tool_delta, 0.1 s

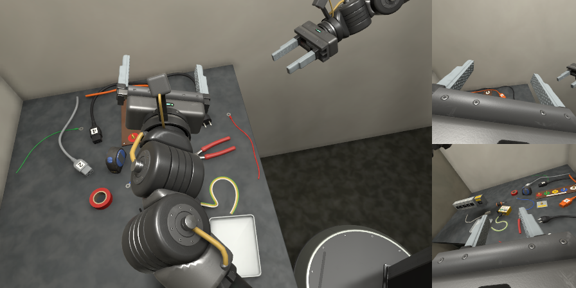R 135 563 597, -85 23 -47, -44 16 88, 57. L -113 369 388, -13 7 99, 94 33 10, 110. Base. Camera 849, -6 84 54, 100 7 0

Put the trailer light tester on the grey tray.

R499501500500500500500 L500500500 B521499452
